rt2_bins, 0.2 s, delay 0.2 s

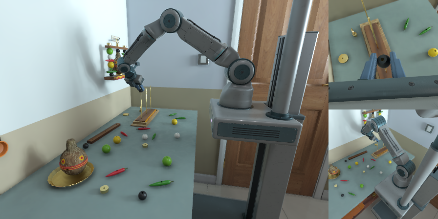R 615 -217 243, -18 -69 -71, -97 26 0, 25. Base. Camera 229 862 434, 20 -94 -28, -98 -21 1

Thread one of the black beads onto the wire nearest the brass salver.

0 128 128 103 128 128 128 212 128 128 128
